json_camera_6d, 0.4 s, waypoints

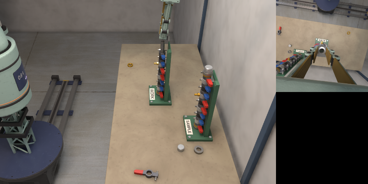R 119 -282 1274, -9 77 63, 1 -63 78, 35. Base. Camera 977, -1 -78 -63
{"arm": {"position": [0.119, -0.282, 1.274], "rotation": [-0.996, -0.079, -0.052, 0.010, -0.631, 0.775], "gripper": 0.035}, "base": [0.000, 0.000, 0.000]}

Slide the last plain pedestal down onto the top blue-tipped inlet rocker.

{"arm": {"position": [0.119, -0.264, 1.290], "rotation": [-0.996, -0.077, -0.050, 0.010, -0.631, 0.775], "gripper": 0.029}, "base": [0.000, 0.000, 0.000]}
